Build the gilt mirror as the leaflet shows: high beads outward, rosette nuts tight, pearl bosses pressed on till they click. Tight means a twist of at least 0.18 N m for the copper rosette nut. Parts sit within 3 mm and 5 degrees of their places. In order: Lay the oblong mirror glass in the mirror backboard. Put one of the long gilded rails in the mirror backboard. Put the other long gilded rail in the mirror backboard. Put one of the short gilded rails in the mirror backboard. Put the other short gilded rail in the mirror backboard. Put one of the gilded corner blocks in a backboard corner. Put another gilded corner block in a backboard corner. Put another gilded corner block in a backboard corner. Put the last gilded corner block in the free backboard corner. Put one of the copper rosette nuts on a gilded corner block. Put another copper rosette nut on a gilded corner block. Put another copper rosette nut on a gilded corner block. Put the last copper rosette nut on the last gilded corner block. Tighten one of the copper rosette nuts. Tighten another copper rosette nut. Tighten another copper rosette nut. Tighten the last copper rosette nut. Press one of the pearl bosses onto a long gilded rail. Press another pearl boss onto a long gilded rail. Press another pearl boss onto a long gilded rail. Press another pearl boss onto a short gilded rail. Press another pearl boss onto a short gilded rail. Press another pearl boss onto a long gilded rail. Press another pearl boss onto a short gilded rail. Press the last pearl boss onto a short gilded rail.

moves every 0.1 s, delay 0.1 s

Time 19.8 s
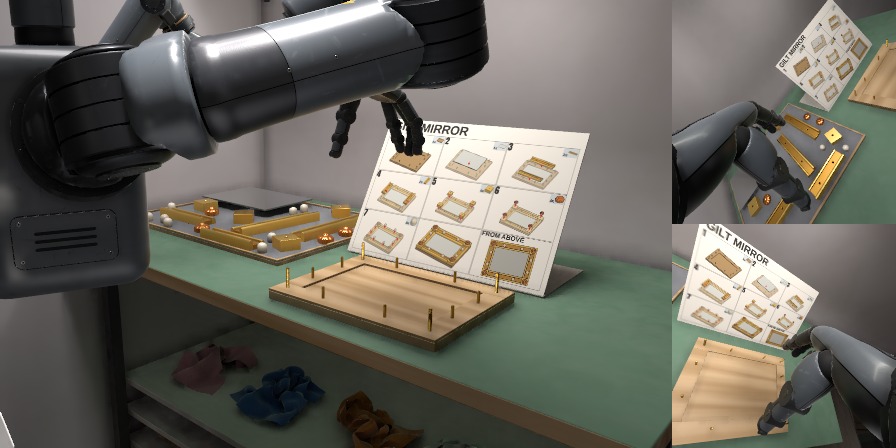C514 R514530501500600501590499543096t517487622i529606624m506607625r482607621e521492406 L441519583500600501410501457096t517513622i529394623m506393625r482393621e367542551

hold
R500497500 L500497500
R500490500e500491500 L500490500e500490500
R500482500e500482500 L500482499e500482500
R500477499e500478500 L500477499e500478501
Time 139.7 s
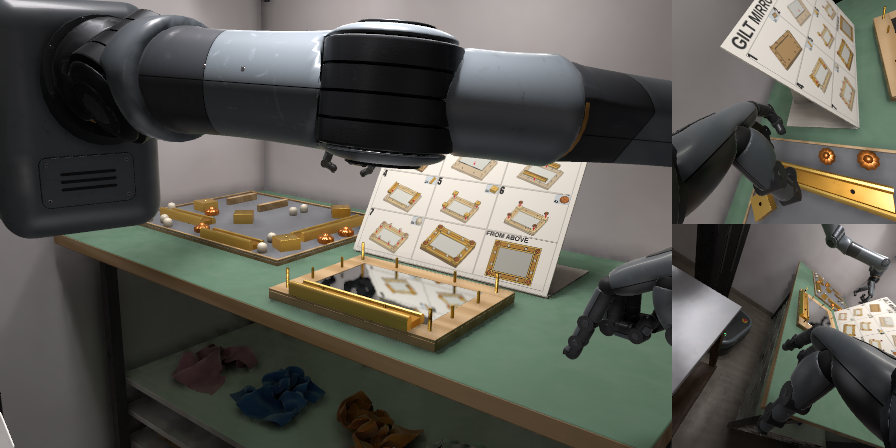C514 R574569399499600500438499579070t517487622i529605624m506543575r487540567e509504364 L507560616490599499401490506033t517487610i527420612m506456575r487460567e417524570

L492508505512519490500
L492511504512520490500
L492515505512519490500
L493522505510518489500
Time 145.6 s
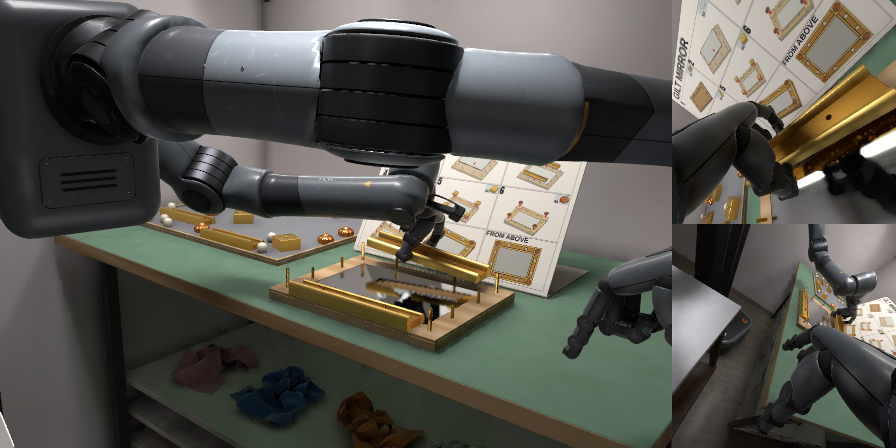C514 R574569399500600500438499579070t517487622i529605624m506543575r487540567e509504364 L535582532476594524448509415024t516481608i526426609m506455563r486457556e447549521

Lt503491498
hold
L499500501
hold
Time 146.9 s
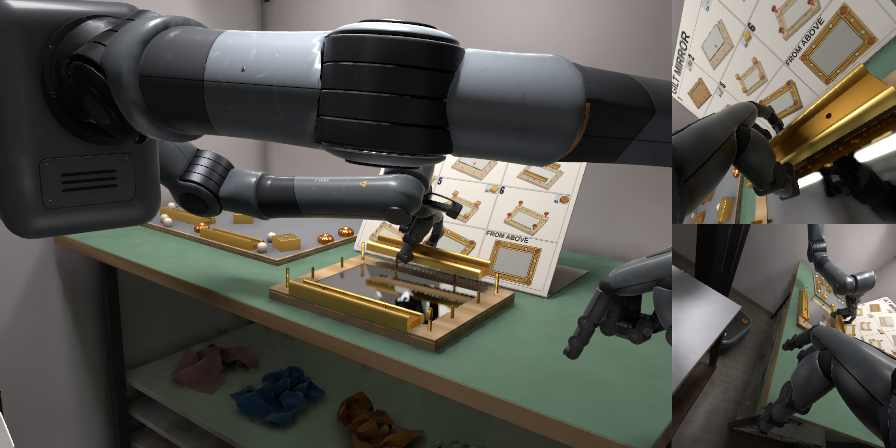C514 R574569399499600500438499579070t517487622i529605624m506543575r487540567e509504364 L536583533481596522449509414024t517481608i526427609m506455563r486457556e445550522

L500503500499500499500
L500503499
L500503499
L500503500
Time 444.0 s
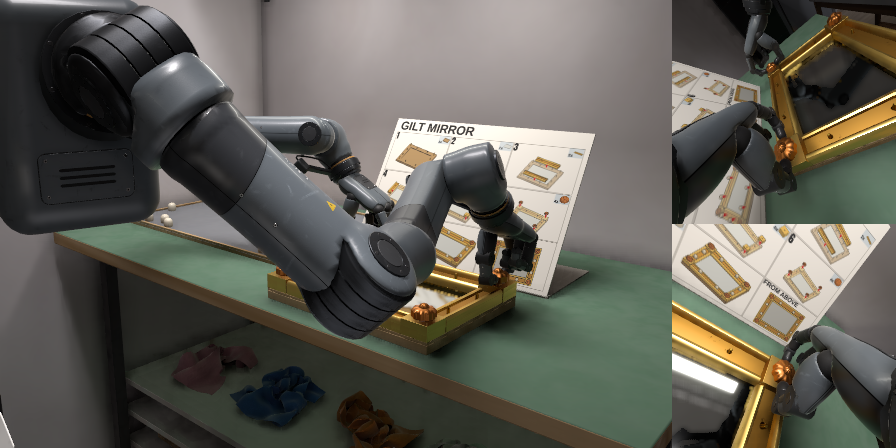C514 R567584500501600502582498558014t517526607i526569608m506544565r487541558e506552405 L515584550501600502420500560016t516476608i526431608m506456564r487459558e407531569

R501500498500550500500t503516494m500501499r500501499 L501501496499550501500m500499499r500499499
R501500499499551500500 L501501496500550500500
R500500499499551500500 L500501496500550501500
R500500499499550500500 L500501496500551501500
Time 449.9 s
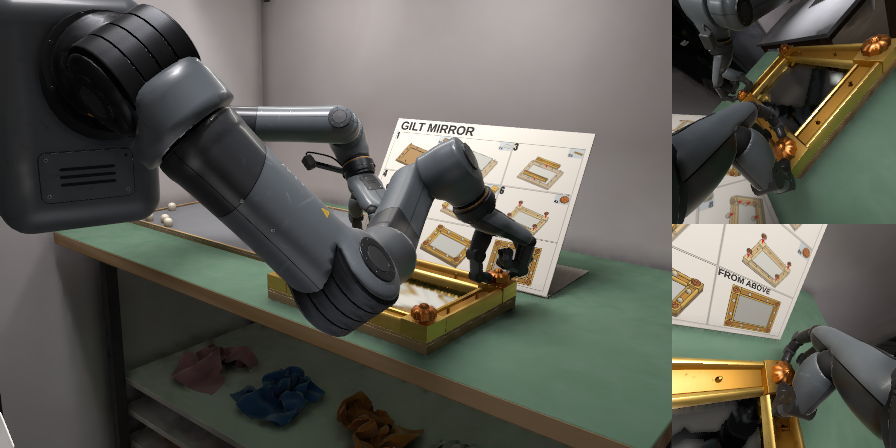C514 R567584500501600502599499514015t516524607i526568608m506544564r487542557e502555415 L516584550501600501456499590015t515475607i526431608m506456564r487458557e420527567

R500500499499551500500 L500501495501551501500
R500500499499550501500 L499501495500549501500
R500500499499535500500 L499500496500535502500
R500500498499515500500 L499500497501515502500
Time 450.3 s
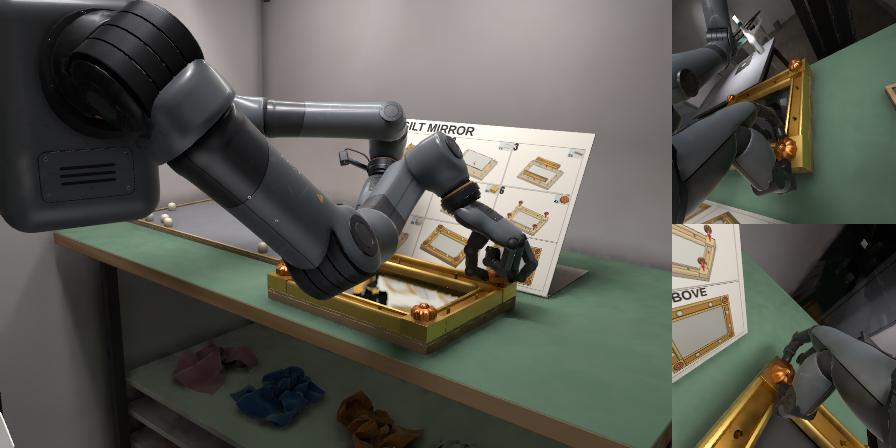C514 R566584500502600502581499441015t515524607i526567608m506545564r486542557e499552437 L516584549501600501530499595016t516476608i526432608m506455563r487458557e442522554

hold
R501500498
hold
R500500499500500500500 L500499499500500500500
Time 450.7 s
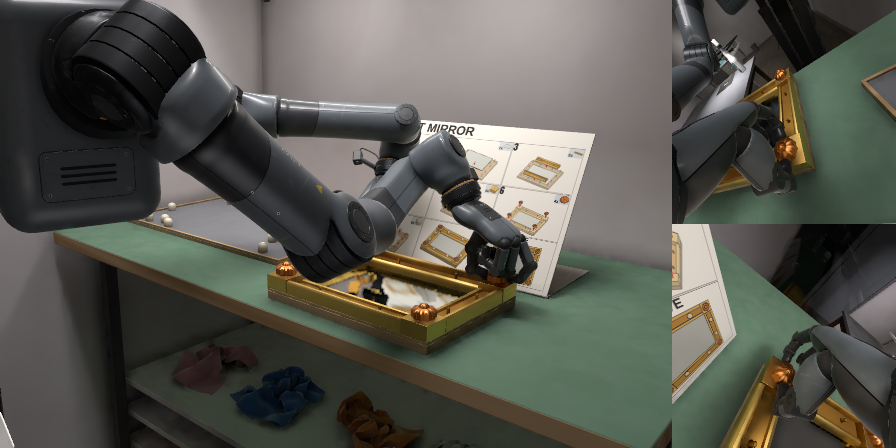C514 R566584500502600501573499431015t515525607i526567608m506545564r486542557e498550441 L516584549500600501543499590016t516476608i526432608m506455563r487458557e446521551

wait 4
R500500499500500500500 L500499499500500500500
hold
hold
hold
Rt503510497i499492497 Lt502489496i499510496
R500499499500498500500t501502500i500498500 L500500499501498500500t501498500i500502500
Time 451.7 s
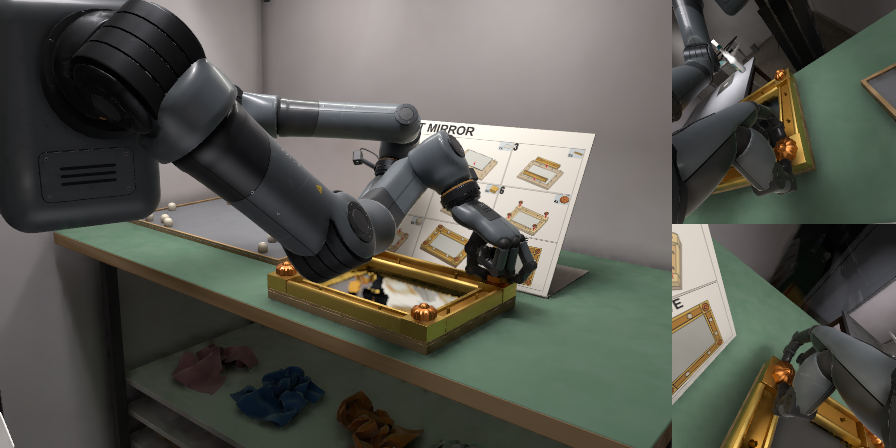C514 R565584500503600501572498431015t515525607i526568608m506545564r486542557e498550441 L516584549500600501543499590016t516476608i526432608m506455563r487458557e446521551

R501499498500489501500t500499500i500501500 L500499499501489500500t500501500i500499500
R503499497500478501500t500498500 L500498500500479500500t500502500i500498500
R504498498500465501500t499498500i500501499 L500498501500466500500t500502500i500498500
R503498498500455500500t499498500i500502500 L500499501500455500500t500503500i500498500
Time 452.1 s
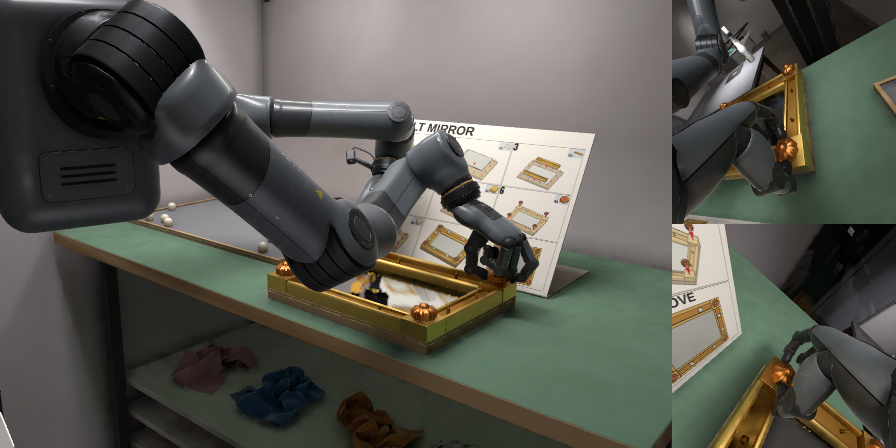C514 R566584500502600501583499444018t515523608i526569609m506545564r486542557e499553436 L516584549500600502527499596019t516478608i526430609m506455563r487458557e442523554

R502499498500451500500t500495500i500505500m500499503r500499503e508506450 L499499502500450500500t501505501i501495500m500501503r500501503e449511529
R502499499500449500500t501495500m500500506r500499505 L499499502500449499500t501505500m500501507r500501505
R502500500500448500500t502496499m500500506r500499505 L499500502499449499500t501502499m500502507r500502506
R501500501501449501500t502500499m500500506r500499506 L498501503499450499500m500500507r500501506
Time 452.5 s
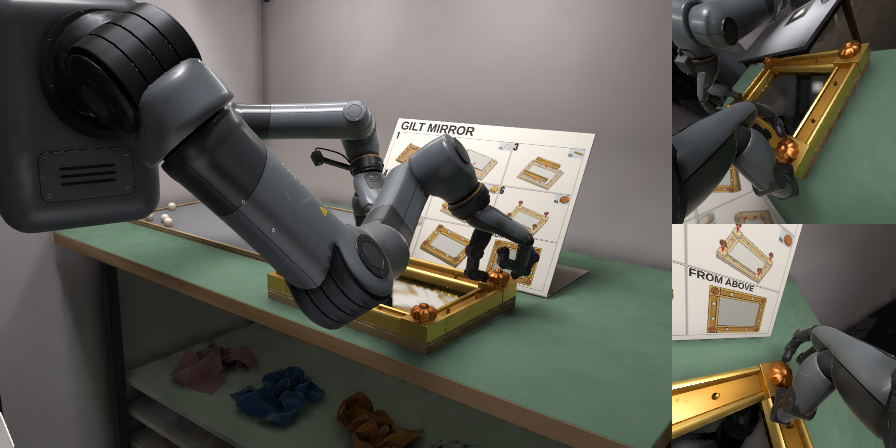C514 R567583500502600501599498512025t515517608i526573608m506544567r487541560e502555416 L516584550499600502457498590026t517483608i527425609m506456567r487459559e421528566

R501499502501450501500i500501501m500500505r500499505 L498501502500451499500m500500505r500500505e461510506
R501499502501451500500 L498500501500452499500e468520498
R501499501501451500500m500500502 L498500501500452498500i500501500
R501499502501451501500r500500501 L498500501501451499500
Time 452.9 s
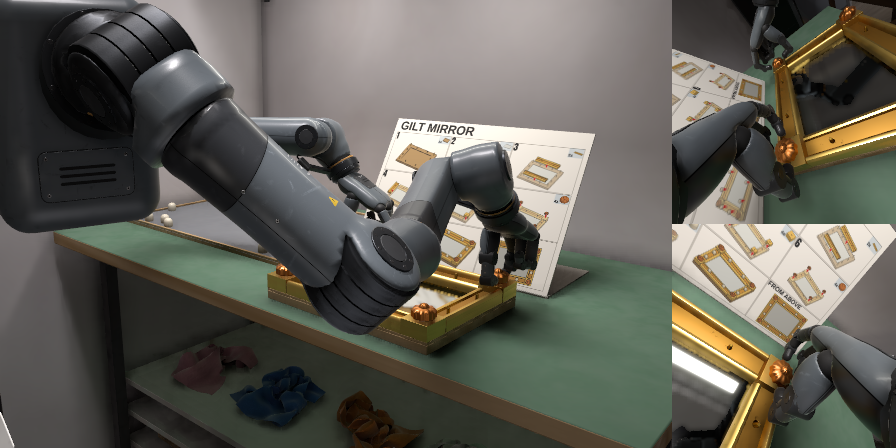C514 R568584500501600501564499577026t517517607i527575609m506544574r487540566e507549404 L515584550500600501407499537026t517483607i527424609m506457574r487460566e405533569

R500499502501451501500 L498500501501451499500
R500499503501450501500 L498500500501450499500
R500500503501449501500 L498502499501450499500
R499500503501450501500 L499503499501451500500
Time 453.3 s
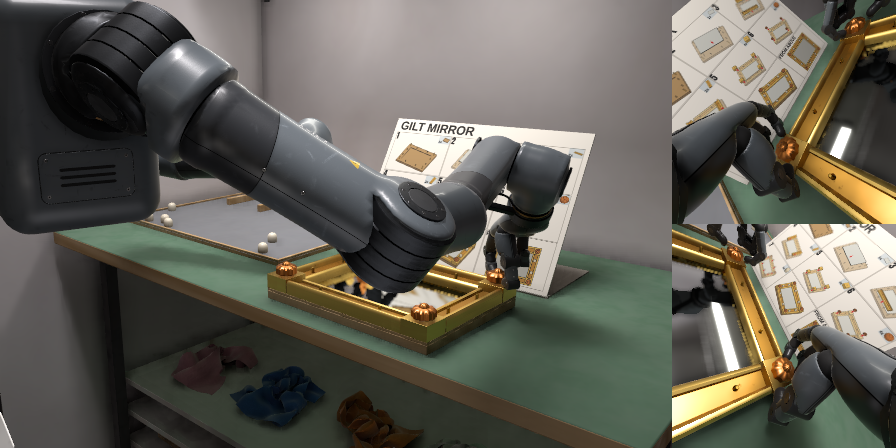C514 R568584501500600500495500600026t517517607i527575609m506544575r487540567e516539408 L514584550501600501407501464026t517483607i527425609m506457574r487459566e403544562

R498500503501467501500 L499503499501466500500
R498499501501487501500
hold
R499499500
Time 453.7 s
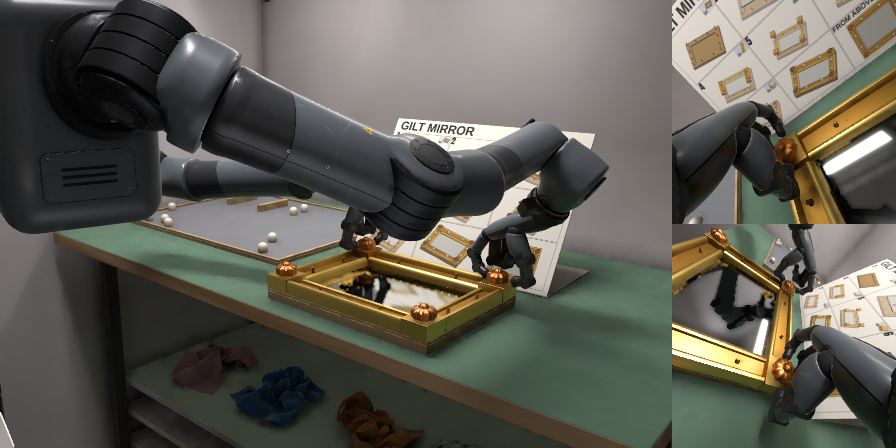C514 R568584502499600502448498585026t517517607i527575609m506544575r487540567e519531422 L514585550502600502435503424026t517483607i527425609m506457574r487459566e410551554

hold
hold
Rt500504501i500495500 Lt500496500i499504500
R499500500t500510501i499490500 L500499500500499500500t500490500i499510500
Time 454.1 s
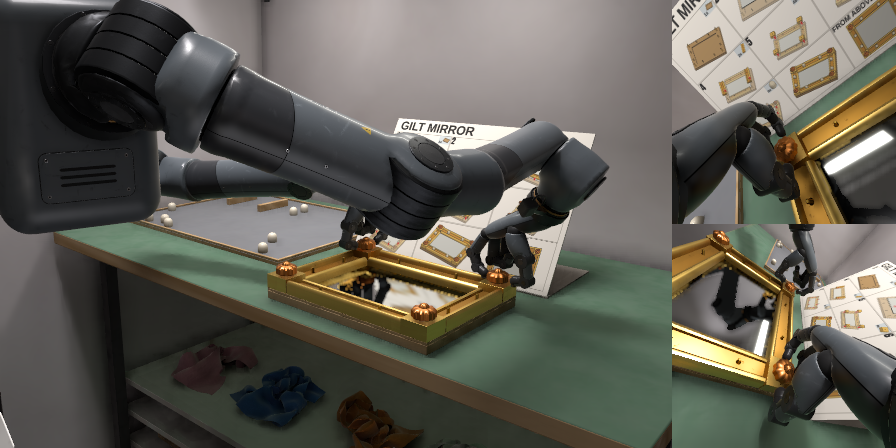C514 R567584502499600502448498585026t517517607i527575609m506544575r487540567e519531422 L514584550501600502434503425026t517483607i527425609m506457574r487459566e410551554

Rt500505500i500498499 Lt500496500i500502499
R500501499499502500500t501504498i500495497m500500498r500500498 L500500500500502500500t501495499i500505498m500500498r500500498
R501500499500510500500t501508497i499490495m500500497r500500497 L500500500500511500500t501489497i499511495m500500497r500500497
R501499499500521500500t501510497i499487495m500500497r500500497 L501499500500521500500t502485495i499515493m500500497
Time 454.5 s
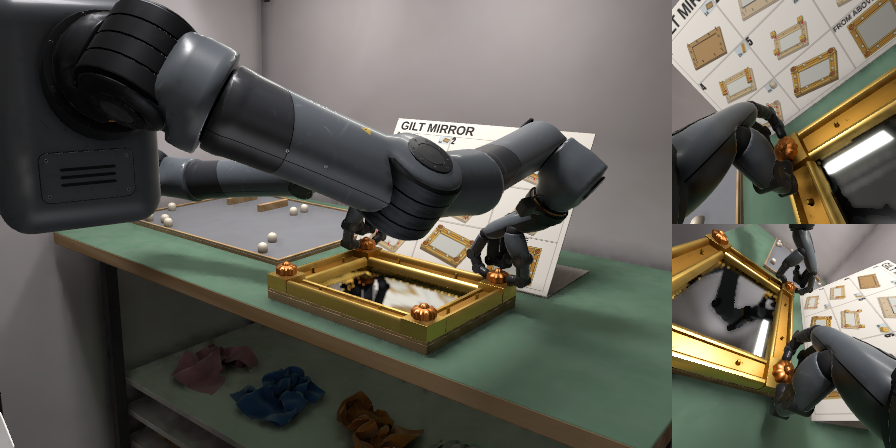C514 R567584502499600501449498586017t517524607i526571609m506544574r487540566e519531422 L514584550501600502434503425018t517478607i526430608m506457574r487459566e410551554

R502499497500535499500t501511497i499487495m500500497r500500497 L501499501500534500500m500500497r500500497
R502499497500545499500t501511496i499487494m500500497r500500497 L502500501500545500500t503483494i499516493m500500497r500500497
R502499497501549500500t502515495i499483493m500500497r500500497 L502500500500549500500m500500497e485470524
R502499497501550500500m500500497r500500497 L502500499500550500500m500500497r500500497
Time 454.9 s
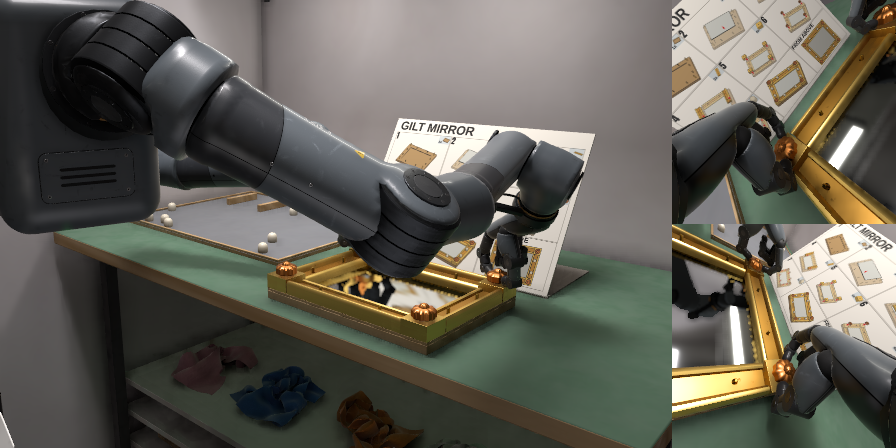C514 R568584501500600501495499600015t517525607i526569608m506544570r487540562e516538408 L514585550501600502406501465016t517476607i526431608m506456570r487459562e403546561

R501499498501550500500m500500497r500500497e482523489 L502500499500550500500m500500497
R501499498501549499500m500500497 L501500498499549500500
R501499498500548499500t503516494m500500497r500501498 L501500498499548500500m500500497r500499498
R501499498500548500500 L501500497499548500500
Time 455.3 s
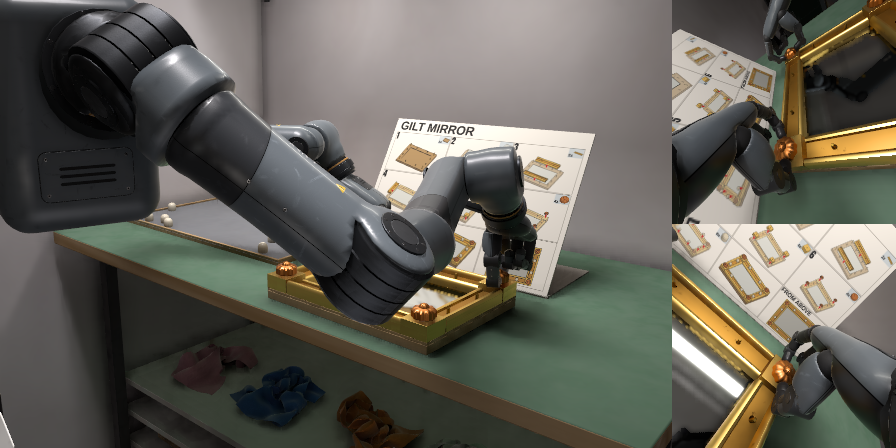C514 R567584501500600502565498576015t517525607i526568608m506544566r487540559e508548402 L515584550500600502408500538016t516476608i526430608m506456566r487459559e405532569

R501499498500549500500 L501500497499549500500
R500499498500550499500i499485493m500501499r500501499 L501500496500550500500m500499499r500499499
R500499498499550499500 L500500496500550500500
R500500499499551500500e494496549 L500501496500550501500
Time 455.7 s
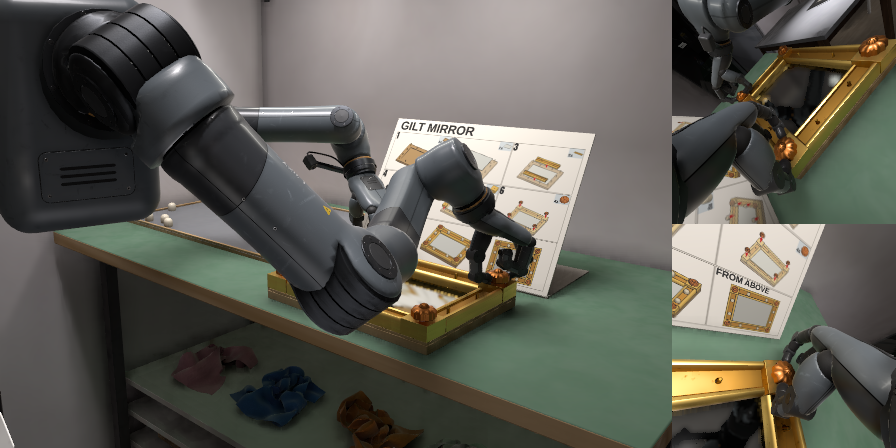C514 R567584500501600503599499512015t517524607i526567608m506544564r487542557e502555415 L516584550500600501458499591016t515476608i526431608m506456564r487458557e421528566

R500500499499551500500 L500501496500550501500
R499500499499549500500 L499501496500549500500
R500500499499533500500t504516494i499487494r500501500 L499500497500533500500
R500499499499513500500 L499500498501513501500
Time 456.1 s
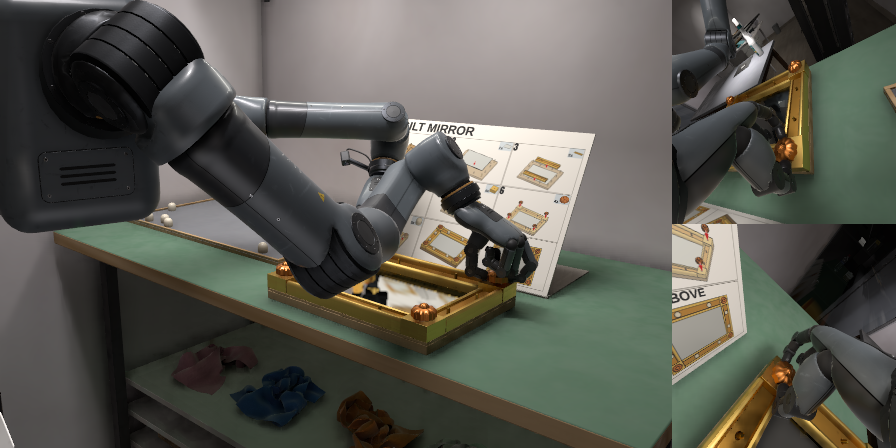C514 R566585500502600502580499440015t515524607i526567608m506545563r487542557e499552437 L516584549500600501532500595017t516477608i526431608m506455563r486457557e443523553

hold
hold
R500499499500500500500 L500499499500500500500
hold
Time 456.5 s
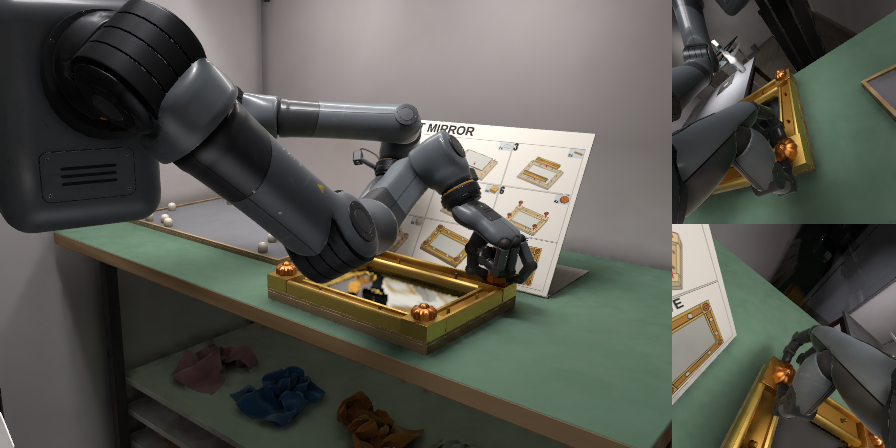C514 R566585500503600501573499431015t515524607i526567608m506545563r486543557e499550440 L516584549499600501543499590017t516477608i526432609m506455563r486457557e446521550

hold
hold
R500499499500500500500 L500499499500500500500
hold
hold
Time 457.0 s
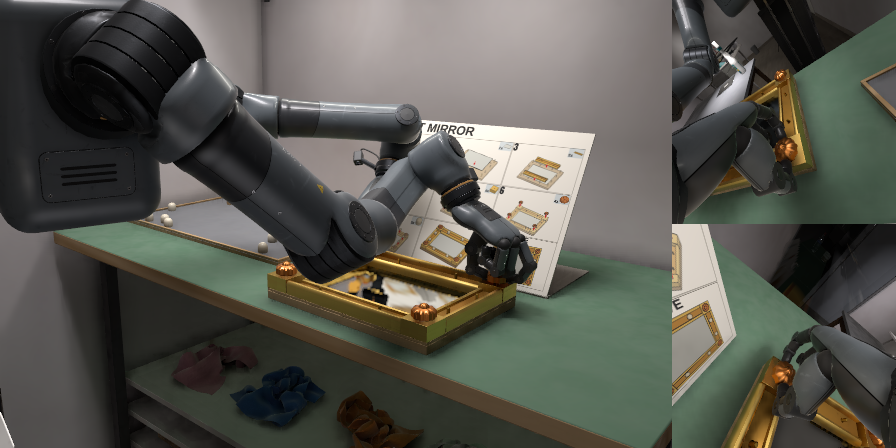C514 R566585500504600501572498431015t515524607i526567609m506545563r486543557e498550440 L516584549499600500544500590017t516477608i526431609m506455563r486457557e447521550

hold
R500500498500499501500t504513496i499489496 L500500499501499500500t503485495i499513495
R501500498499497502500t502505499i500496499 L500500499502497500500t501494498i499505498
R502499498499489502500t500499500i500500499 L500499499501488500500t500501500i500499500
R502499498500479501500i500501500 L500499500501478500500
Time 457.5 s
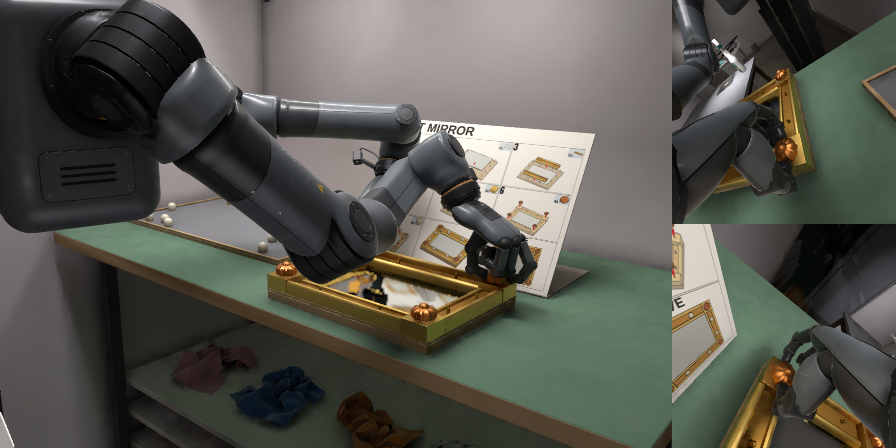C514 R566584500503600501575498434016t516524608i526568609m506545563r486543557e499550440 L516584549499600501540499591018t516477608i526431609m506455563r486457557e446521550

R503498498500466501500t499498500i500501500 L500499501501465500500t500502500i500498500
R503498498500454501500t499498500i500502500 L500498502501454500500t501503500i500498500
R502499498500449500500t500496499i501505500m500500501r500500501e509506448 L499498503500449499500t501505501i500495500m500500501r500500501e447512530
R502499498500449500500t501496499i501505500m500499505r500499505 L499499503500448499500t501504499m500501505r500501505
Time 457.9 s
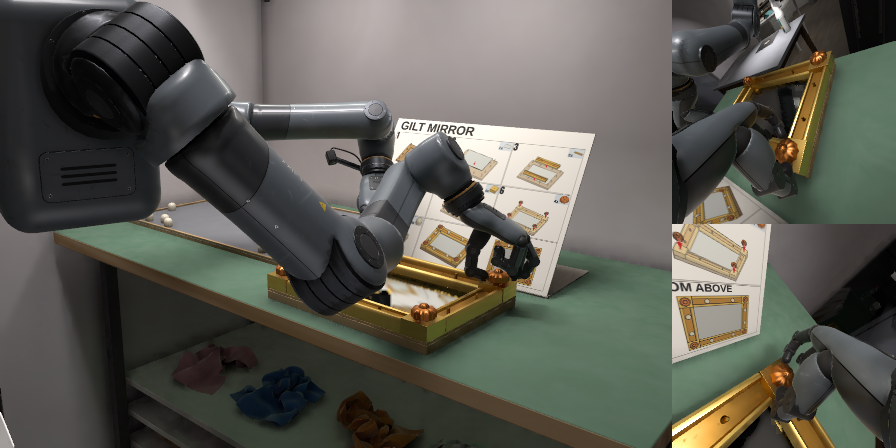C514 R567584500502600501599498483021t515520609i526570609m506545563r486543557e500555426 L516584549499600501485498599022t516480608i526429609m506455563r486457557e433526560

R502500499500449501500t502496499m500500506 L499500503500448499500t501501499m500502507r500501505
R502501501500448501500t501499500m500500506r500499505 L500500503500448499500m500501507r500501505
R501500502501449500500t501501500i500501500m500500506r500499505e514483468 L499500502500450499500m500500506r500501505e460510506
R500500501501451500500m500499505r500499504 L498499501500451498500m500499504r500501504e467521497
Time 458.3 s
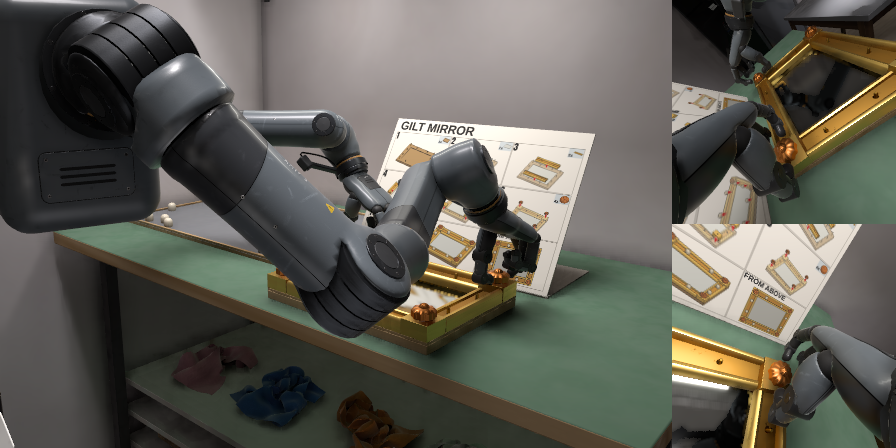C514 R568584500501600501582499557027t517516608i527575609m506544570r487542563e505553408 L515584550499600501420498560025t517483607i527425609m506457571r487459563e412529569

R500500501501450501500r500499503 L498498501501450498500
R501500502501449501500 L499498501501449498500r500500501
R501499502501449501500 L499499500501449498500m500500501
R500499502501449501500 L499499500501449498500
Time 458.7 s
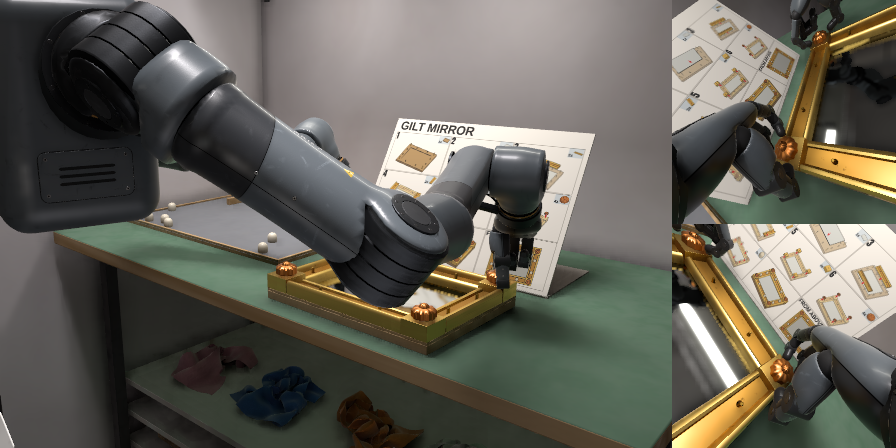C514 R568584500501600501522499598025t517518608i527575609m506544574r487540566e513542402 L514584550499600501401499490025t517482607i527425609m506456574r487460566e402539566

R499500503501449501500 L499500499501449498500
R499501503501451501500 L499501498501452498500
R499500503501468501500 L499500498501469499500
L500499499501488499500
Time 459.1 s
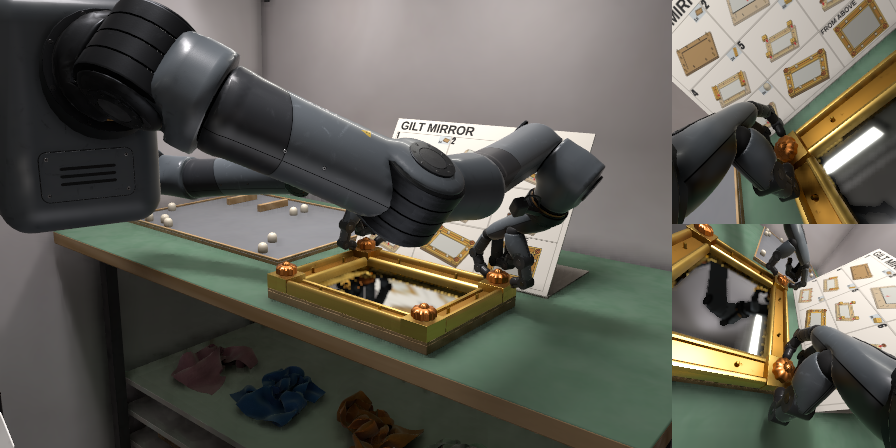C514 R568584502499600502449498586025t517518608i527575609m506544574r487540566e519531422 L513585550500600501433501426025t517482607i527425609m506456575r487460566e410552554

R499499499500498500500
hold
hold
R500500501
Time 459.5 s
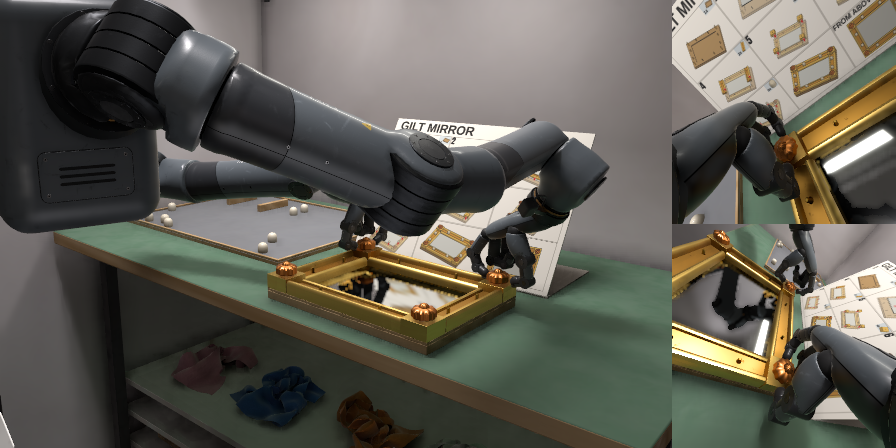C514 R568584501499600502448498585025t517518608i527575609m506544574r487540566e519530422 L513585550501600502435502424025t517482607i527425609m506456575r487460566e410552553

hold
R499499501
hold
R499499500
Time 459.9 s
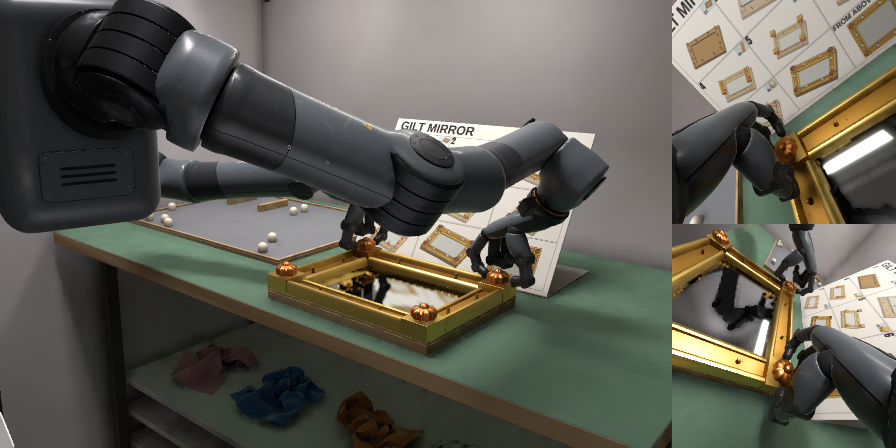C514 R568584502499600502448498585025t517518608i527575609m506544574r487540566e519530422 L514584550501600502435502424025t517482607i527425609m506456575r487460566e410552553

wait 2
Rt500502500i500498500 L500499500t500498500i500502500
Rt500508500i499492500 Lt500492500i499508500
R499500500t500508500i499494500 Lt500492500i499506500
R499500500500502500500t501504499i500497498m500500499r500500499 L500500500500502500500t501496499i500504498m500500499r500500499
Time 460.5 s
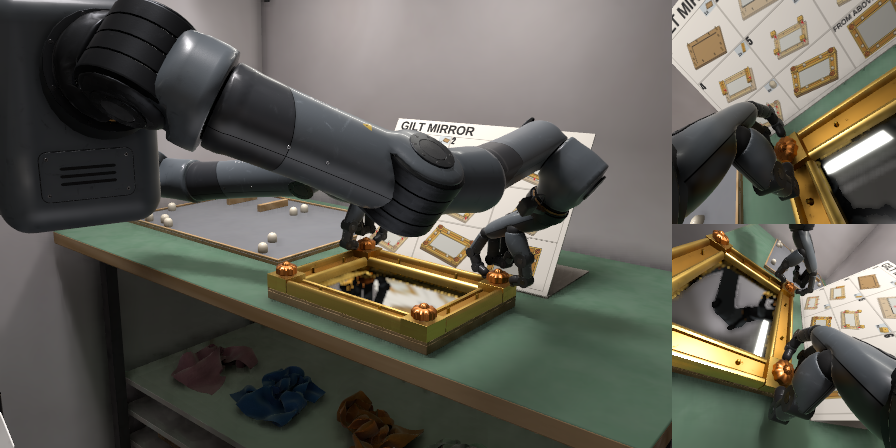C514 R567584502499600502448498585021t517520608i526572609m506544574r487540566e519530422 L514584550501600502435502424021t517480607i526428609m506456575r487460566e410552553

R501500499500510500500t501507498i500493496m500500497r500500497 L501500500500510500500t501492498i499508496m500500497r500500497
R501500499500521500500t501509497i499491496 L501500500500521500500t502486495i499514493
R501500498500535499500t501503499i500495499m500500497r500500497 L501499500500535500500t501485495m500500497r500500497
R501499498500545499500t501505499i500493499m500500497r500500497 L502499500500545500500t502483494i499515493m500500497r500500497
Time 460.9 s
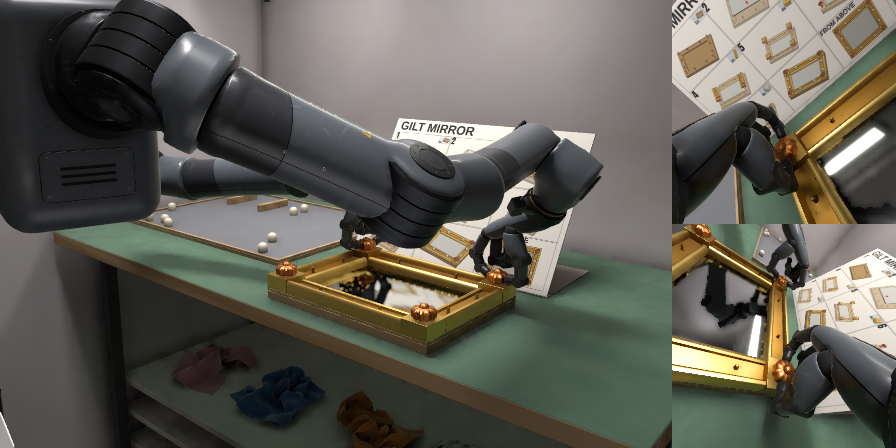C514 R567584502499600501462499593015t517525607i526570608m506544572r487540564e519533416 L514585550501600502423502436016t517476607i526431608m506456572r487459564e407551556

R501499497500549500500t501507498i499492497m500500497r500500497e486520466 L502500500500549500500m500500497e486471525
R501500498501550500500t501509497i499490496m500500497r500500497 L502500500500550500500i499516493m500500497r500500497
R501500498501549500500t501511496i499488495m500500497r500500497 L502500499499549500500m500500497
R500499498501548500500t502513495i499486494m500500497 L502500499499548500500t505484494m500500497r500499497
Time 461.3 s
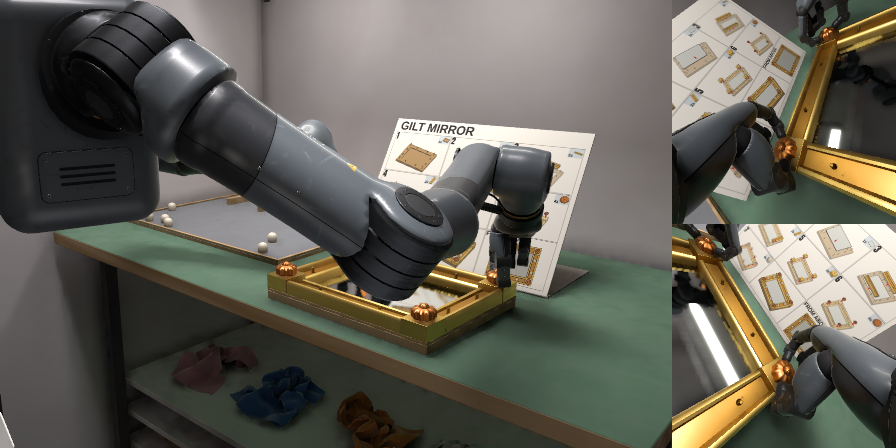C514 R568584501500600501533499594015t517525607i526570608m506544568r487540560e513542402 L515585550500600502400500502015t515475607i526431608m506456569r487459560e402539566

R500499499500548500500t502515495i499485494m500500497r500501498 L501500498499548500500
R500499499500548500500 L501500498500548500500m500500497r500499498
R500499499500549499500t503517494i499484493m500501498r500501499 L501500497499549500500
R500499499499550499500r500501499 L501500496499550501500
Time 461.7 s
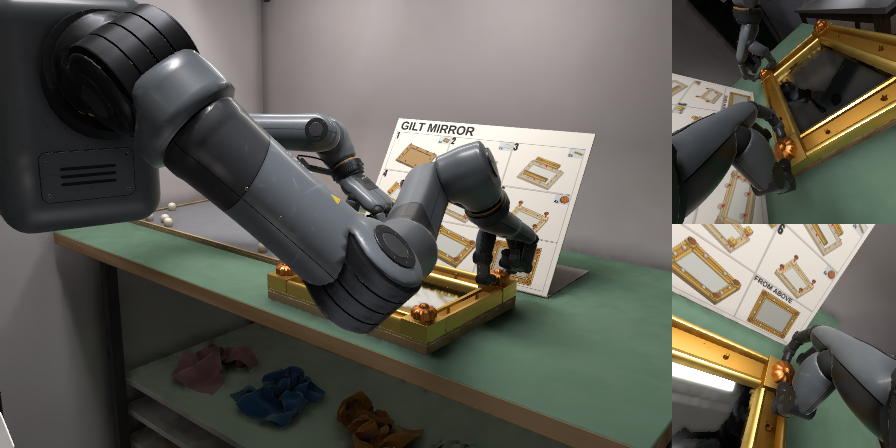C514 R567584500500600502588499548015t516525607i526569609m506544565r487541558e506551406 L515585550501600502427499568015t516475607i526431608m506456565r487458557e411530569

R500499499499551500500 L501500496500551501500m500499499r500499499
R500499499500551500500 L500500496500550500500
R500500499499550500500e494491551 L500501496500550500500
R499500499499549500500 L499501496501549501500
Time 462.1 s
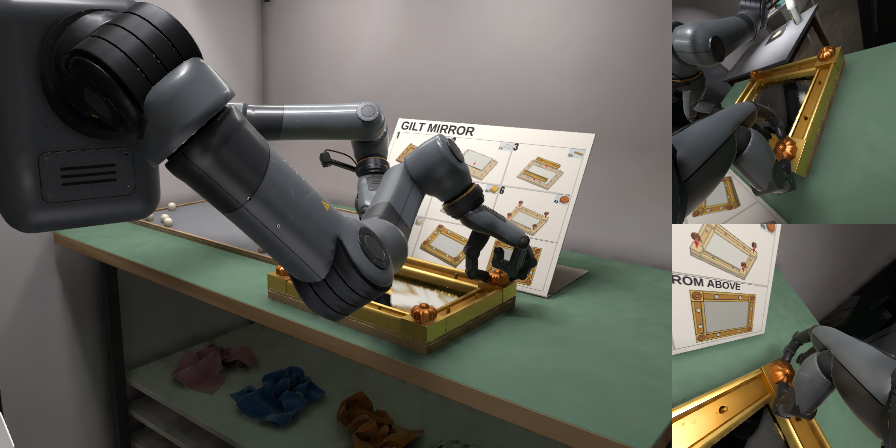C514 R566584500502600502596499473015t515525607i526568609m506545563r486542557e501554425 L516584550500600501495499600016t515476607i526432608m506455563r486457556e432526560

R499500499499533500500 L499500497501533501500
R500499499499513501500 L499500498500513501500
L499500498
hold
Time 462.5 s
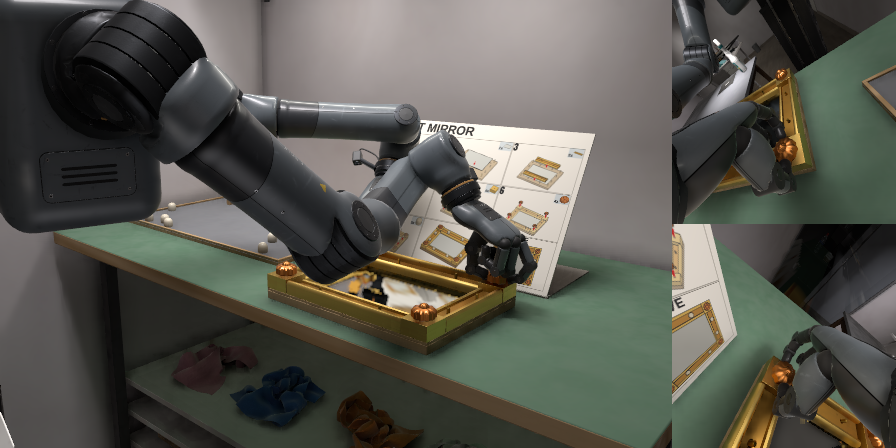C514 R565584500502600501573499431015t515525607i526568609m506545563r486542557e499550440 L516584549499600500543500591016t516476607i526432608m506455563r486457556e446522550

L500499499500500500500
hold
hold
hold
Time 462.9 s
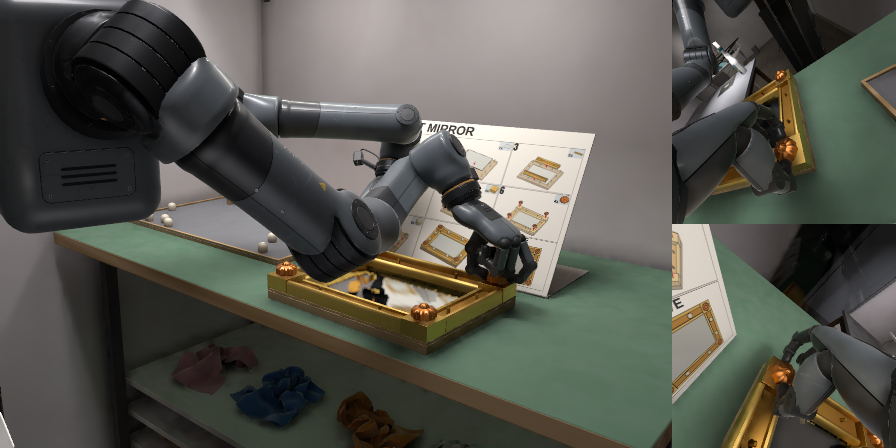C514 R565584500502600501572499431015t515525607i526568609m506545563r486542557e499550440 L516584549499600500543501590016t516476608i526432608m506455563r486457556e447522550

L500499499500500500500
hold
hold
Rt505516494i499486493r500501500
hold
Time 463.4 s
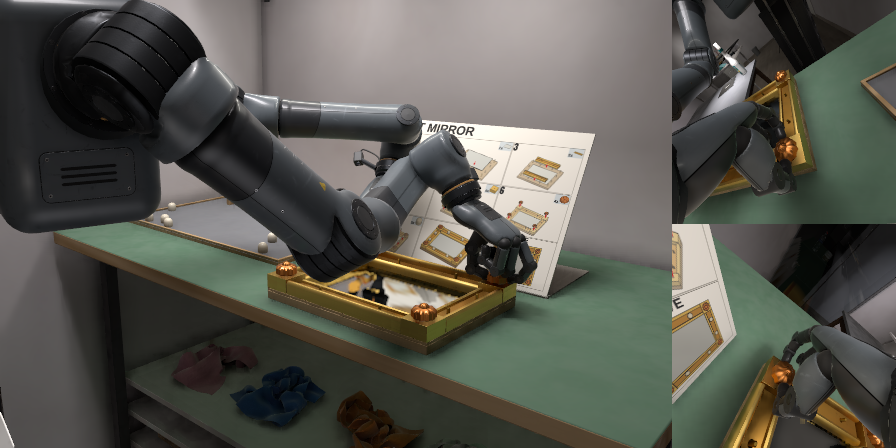C514 R565584500502600501572499431015t515525607i526568609m506545563r486542557e499550440 L516584549499600499544501590016t516476608i526432608m506455563r486457556e447522550

Rt503509498i499492497 Lt502490497i499509497
Rt500501500i500499500r500499500 L500500499502499500500t500499500i500501500
R501499498500495500500t499499500i500501500 L500500499503494500500t500501500i500499500
R501499498500486500500t499498500i500501500 L500500499502485500500t500502500i500498500
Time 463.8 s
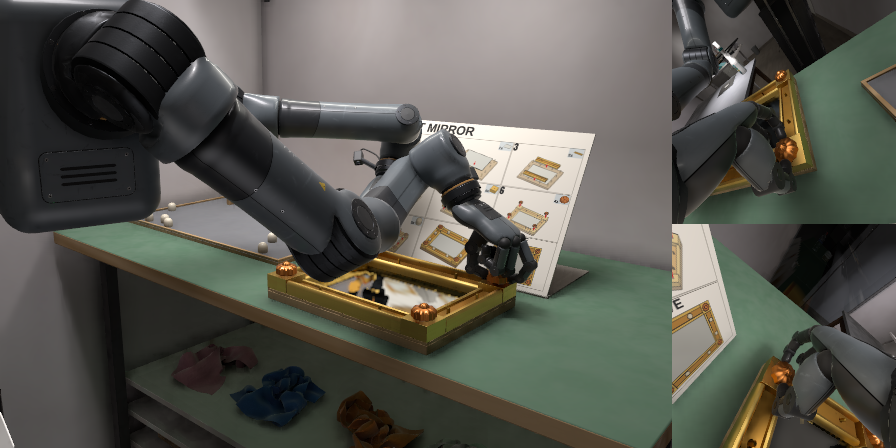C514 R565584500502600501573499432016t515524608i526569609m506545563r486543557e499550440 L516584549499600500542500591017t516477608i526431609m506455563r486457556e447522550

R502499498499474501500t500498500i500502500 L500499500501473500500t500502500i500498500
R503499498499460501500t500498500i500502500 L500499502501460500500t500503500i500497500
R502499498500452501500t501495499i501505500m500499504r500499503 L499499503501451499500t501505500i500495500m500501504r500501503e449514531
R502499498500449500500t501495499m500500506r500499505 L499499503500448499500t502505499m500501507r500502506
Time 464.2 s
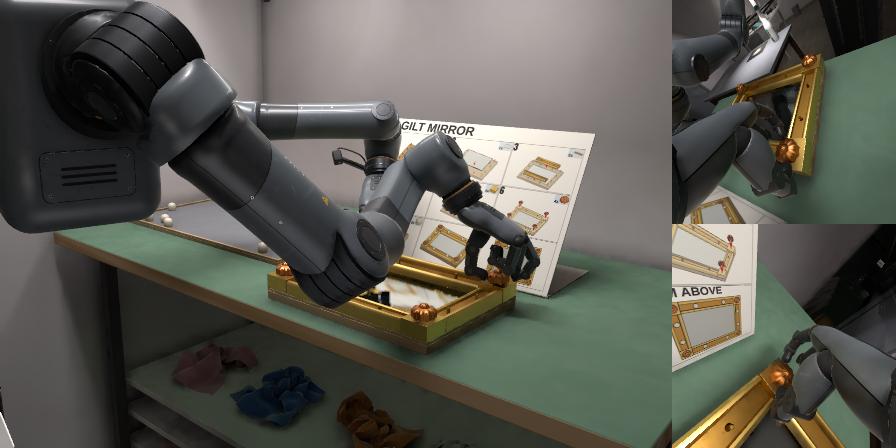C514 R567584500502600501596498472021t515520608i526571609m506545564r487542557e501553429 L516584549499600502497498600022t515480608i526428609m506455563r486457556e436526558

R502500499500448500500m500500506r500500506e511496452 L499499503500448499500t502502499m500501507r500503507
R502501500500448501500t501499500m500500506r500499506 L499500503500449499500t501500500m500500506r500501506
R501500501500449501500t501501500m500500505r500499505 L498501503500449499500m500500505r500500504
R501500501501450501500m500500504 L498500502500450499500r500500503e463512504
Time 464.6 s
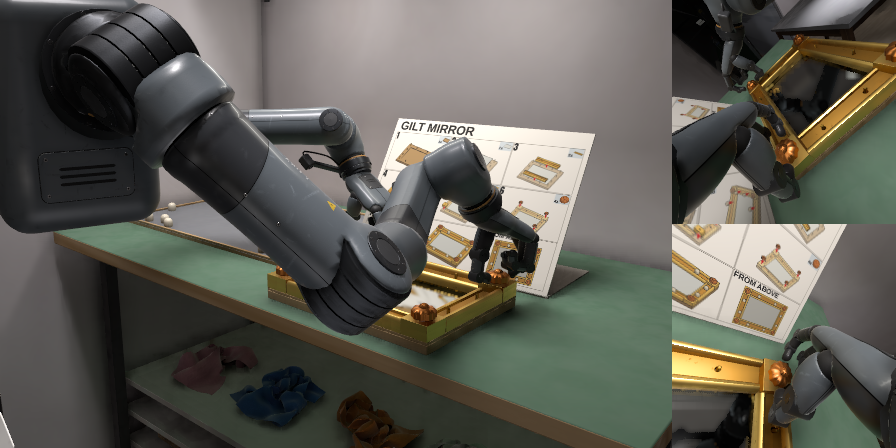C514 R568583500501600501588498547027t517516607i527575609m506544572r487541564e505552409 L516584550499600502428498569026t517483608i527425609m506457572r487460564e415530568

R501500501501451501500 L498499501500451498500e471524494
R502499501501450500500 L498499500500450498500r500500501
R502499502501449500500 L498499500500449498500
R501499502501449501500 L499498500501449498500
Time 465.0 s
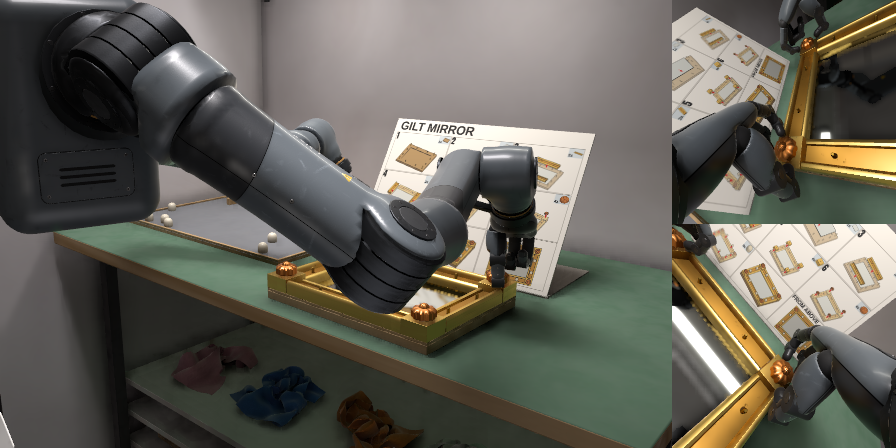C514 R568583500501600501532499595026t517517607i527575609m506544575r487540566e512543401 L514584550499600501400499502026t517483608i527425609m506457574r487460567e402538566

R500499502501449501500 L499499499501449499500
R499500503501449501500 L499501499501449499500
R499501503501457501500 L499501499502457499500
R499500502501476501500 L499500499502477499500
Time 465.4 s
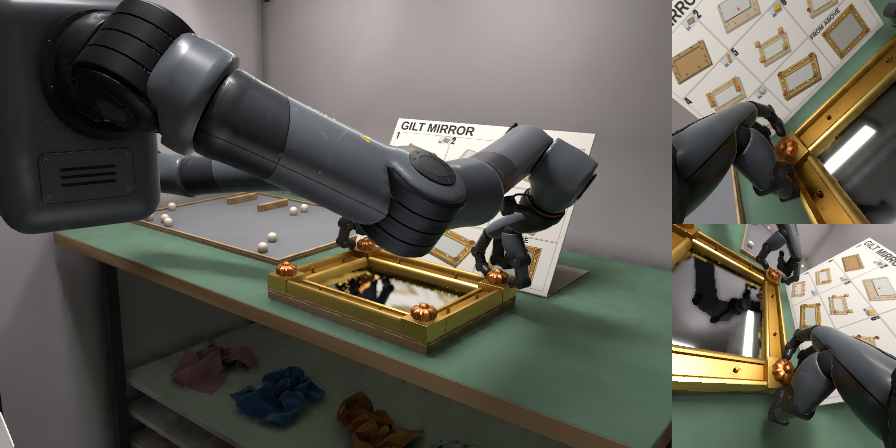C514 R568584501500600501459499591026t517517607i527575609m506544575r487540566e519534414 L514585550500600501426501433026t517483608i527425609m506457574r487460567e407550556

L500499499501493499500
hold
hold
hold
